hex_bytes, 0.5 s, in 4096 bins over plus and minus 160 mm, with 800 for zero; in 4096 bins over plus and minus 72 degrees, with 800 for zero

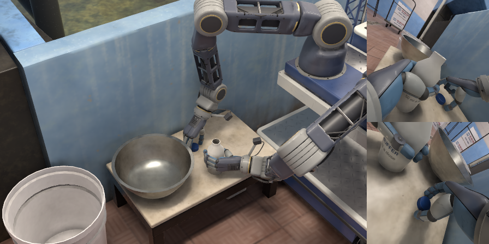R 19 1215 1265, 0 100 0, -71 0 -71, 44, tips 13 11 105, 20 68 105, 5 68 105, -8 34 55. L 71 1159 1185, -62 5 79, 79 2 62, 22, tips 14 -19 102, 17 -58 103, 4 -50 104, -11 -56 102. Camera 1433, -1 66 75, 100 2 0

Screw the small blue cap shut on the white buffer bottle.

8048058008008008006C9800800800800800800800800800800800800800800800800800800E87800800800800800800800800800800800800
